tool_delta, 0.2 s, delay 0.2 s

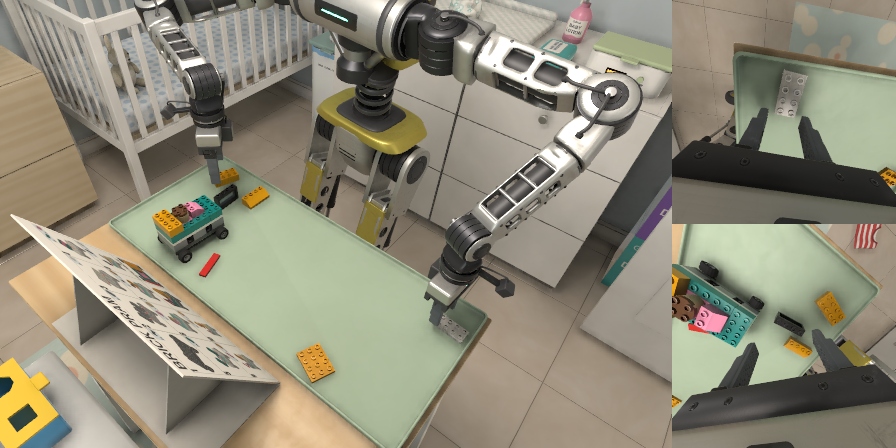R -242 659 825, -1 100 0, -11 0 99, 76. L 241 748 511, 0 100 0, -69 0 -73, 44. Base. Camera 787, 3 71 70, 100 -4 0

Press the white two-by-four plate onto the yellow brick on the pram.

R484522515499500515500 L500500500 B500500500
